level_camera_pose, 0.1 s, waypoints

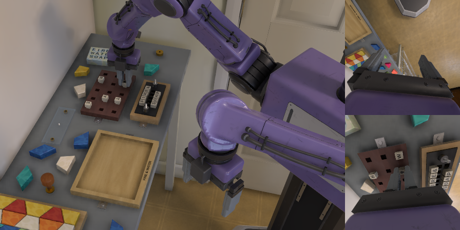R -111 930 1067, 0 100 0, 98 0 -21, 15. L 104 694 479, 0 100 0, 68 0 -73, 94. Camera 973, 4 71 70, 100 -5 0
R472733517500600500598500479015 L526673370500600500568500427094

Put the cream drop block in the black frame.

R473727517500600500597500478000 L526673370500600500569500427094
